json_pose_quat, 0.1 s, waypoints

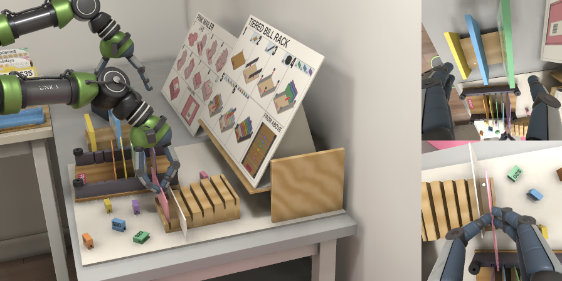R 554 -183 75, 2 -34 -94, -100 5 -4, 0, tips 0 -7 144, 12 7 146, -12 8 146. L 551 246 165, 0 0 -100, 96 -28 0, 126, tips 0 75 145, 12 -74 146, -12 -74 147. Base. Camera 352 -1324 691, 25 88 -41, 95 -29 -5
{"right": {"position": [0.554, -0.183, 0.075], "rotation": [0.114, 0.675, -0.717, 0.133], "gripper": 0.000, "thumb": [0.000, -0.007, 0.144], "index": [0.012, 0.007, 0.146], "middle": [-0.012, 0.008, 0.146]}, "left": {"position": [0.551, 0.246, 0.165], "rotation": [0.001, -0.800, -0.600, -0.001], "gripper": 0.126, "thumb": [0.000, 0.075, 0.145], "index": [0.012, -0.074, 0.146], "middle": [-0.012, -0.074, 0.147]}, "base": [0.000, 0.000, 0.000]}

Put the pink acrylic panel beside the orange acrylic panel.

{"right": {"position": [0.554, -0.183, 0.085], "rotation": [0.148, 0.681, -0.711, 0.094], "thumb": [0.000, 0.010, 0.134], "index": [0.012, -0.009, 0.139], "middle": [-0.012, -0.008, 0.138]}, "left": {"position": [0.551, 0.246, 0.166], "rotation": [-0.002, -0.803, -0.596, 0.001]}}
